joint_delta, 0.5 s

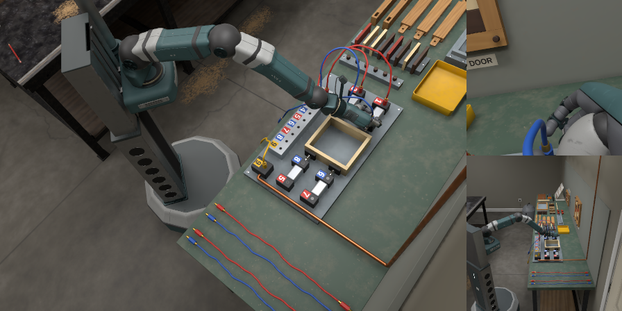R joints 27 69 67 -16 63, 790 -335 911, 74 23 -64, 29 -96 0, 11, tips 18 28 108, 18 63 108, 6 44 63. Torso joints 694. Base. Camera 326 -1014 2100, -3 50 -87, 96 -22 -16

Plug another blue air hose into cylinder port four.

R500497506497500490t499507498i500496500m500499511 B500500500
